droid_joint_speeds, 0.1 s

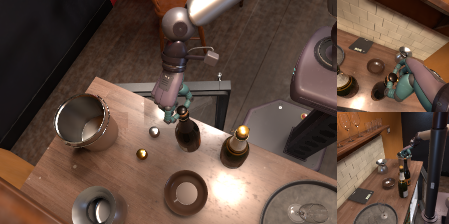R joints -12 31 37 83 18 50 -43, 400 425 1219, -25 4 -97, 17 99 0, 14, tips 22 26 107, 19 64 108, 6 45 62, -10 42 56, -22 42 51. Torso joints 807. Camera 229 628 1855, 29 -27 -92, -88 -46 -14

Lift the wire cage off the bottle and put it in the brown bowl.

[-0.01, 0.08, 0.02, -0.11, -0.04, 0.15, -0.12, 1.00, 0.000, 0.000, 0.000, 0.000, 0.000, 0.000, 0.000, 0.000, 0.000, 0.000, 0.000, 0.000, 0.000, 0.000, 0.000, 0.000]
